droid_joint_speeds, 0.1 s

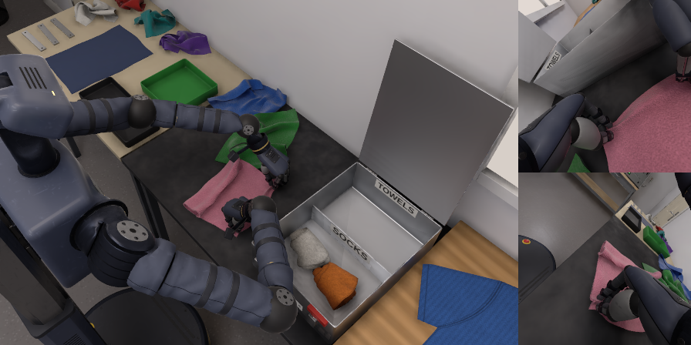R joints 49 50 -78 104 87 -49 -49, 414 -124 818, 1 0 -100, -2 100 0, 1, tips 14 36 126, 21 52 126, 4 52 126, -13 47 122, -28 49 109. L joints 64 0 -81 42 93 -48 -48, 607 -90 818, 0 0 -100, -22 97 0, 2, tips 15 -35 125, 21 -52 126, 4 -51 126, -12 -47 122, -28 -49 109. Torso joints 737. Base. Camera -36 -738 2062, 41 46 -79, 73 -68 -1

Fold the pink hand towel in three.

[0.00, 0.00, 0.00, 0.00, 0.00, 0.00, 0.00, 1.00, 0.000, 0.000, 0.000, 0.000, 0.000, 0.000, 0.000, -0.009, 0.000, 0.000, 0.000, 0.000, 0.000, 0.000, 0.000, 0.00, 0.00, 0.00, 0.01, 0.00, 0.00, 0.01, 1.00, 0.011, -0.068, -0.046, -0.004, 0.038, -0.019, 0.000, 0.022, -0.012, 0.000, 0.000, 0.000, 0.000, 0.000, 0.000, 0.000, 0.000, 0.000, 0.00]
